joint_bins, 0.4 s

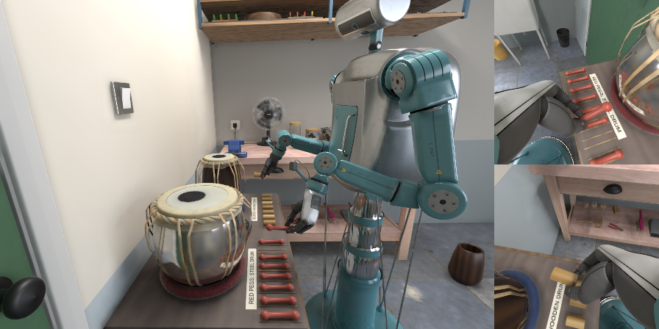R joints -8 12 2 119 1 -88 123, 387 -312 135, 58 37 -73, -19 -81 -56, 9, tips 16 30 124, 16 64 125, 7 44 63. L joints -13 14 -24 127 -20 -93 134, 336 205 138, 53 -33 -78, 6 -90 43, 1, tips 15 -34 124, 16 -55 125, 6 -44 64. Torso joints 426. Base. Camera 449 854 526, 1 -96 -27, -100 -1 -3

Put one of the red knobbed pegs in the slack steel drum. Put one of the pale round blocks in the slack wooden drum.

131 126 136 134 162 135 164 0 128 128 128 128 128 128 128 128 128 115 130 175 147 184 148 140 0 128 128 128 128 128 128 128 128 128 129 128 128 128
